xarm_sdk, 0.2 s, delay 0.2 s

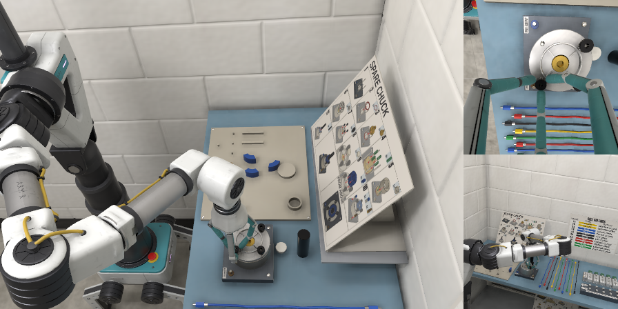R 481 -304 84, 0 0 -100, 88 -48 0, 21, tips 0 -16 198, 15 8 199, -14 9 199. Base. Camera 591 -821 1073, -10 64 -76, 99 5 -9
arm.set_servo_cartesian([481.2, -303.8, 83.8, -179.9, 0.1, 61.5])
arm.set_gripper_position(100)
arm.move_thumb(0.0, -16.1, 198.5)
arm.move_index(14.9, 7.9, 199.2)
arm.move_middle(-14.4, 9.1, 199.4)
base.move(0.0, 0.0, 0.0)

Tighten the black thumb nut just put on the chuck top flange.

arm.set_servo_cartesian([480.6, -304.1, 84.1, -179.9, 0.2, 61.5])
arm.set_gripper_position(12)
arm.move_thumb(0.0, -12.5, 199.2)
arm.move_index(11.6, 6.6, 199.2)
arm.move_middle(-11.6, 6.6, 199.4)
base.move(0.0, 0.1, 0.0)
